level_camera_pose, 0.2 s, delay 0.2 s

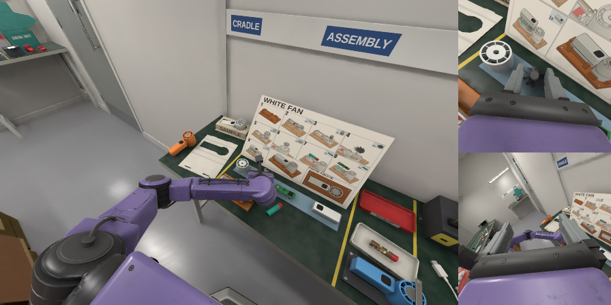R 276 115 54, -58 7 81, 77 36 53, 94. L 132 601 470, 12 56 82, 99 0 -14, 43. Base. Camera 1543, 0 72 70, 100 0 0
R569529263442507581577536553094 L533650368512556582599500486043 B500500500

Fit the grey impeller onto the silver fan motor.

L525639355546556569583500444039
